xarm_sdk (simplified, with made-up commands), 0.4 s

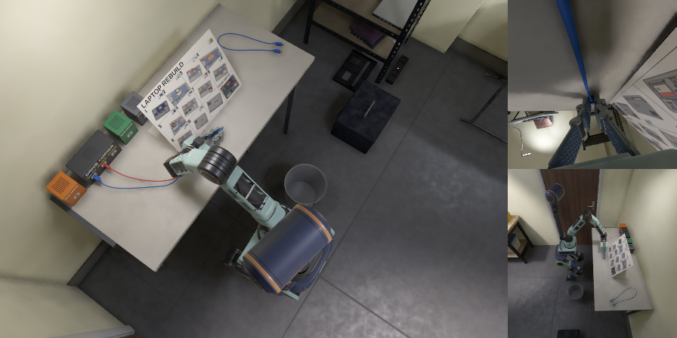R 453 -229 20, -4 -87 -50, 100 -5 0, 9. Base. Camera -42 269 1501, 18 -28 -94, -85 -53 0
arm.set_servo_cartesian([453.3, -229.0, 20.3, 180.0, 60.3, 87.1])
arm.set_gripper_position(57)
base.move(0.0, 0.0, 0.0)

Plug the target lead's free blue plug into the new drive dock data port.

arm.set_servo_cartesian([454.5, -225.4, 24.8, 180.1, 60.0, 87.5])
arm.set_gripper_position(0)
